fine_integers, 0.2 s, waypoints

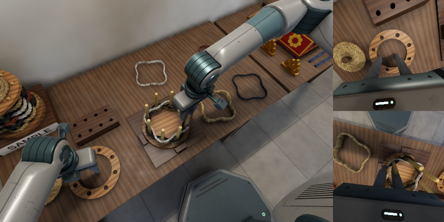R 482 136 97, 0 0 -100, -17 98 0, 22. L 458 531 44, 0 0 -100, -12 -99 -1, 50. Base. Camera 267 362 701, 39 -24 -89, -45 -89 5
48163,13605,9688,-2723,31265,48,2232,45800,53082,4428,-31307,1928,-15,4974,0,0,0

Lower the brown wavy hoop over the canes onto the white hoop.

48163,13423,16388,-2724,31275,45,2232,45777,53098,4438,-31309,1927,-25,4974,0,-1,-1
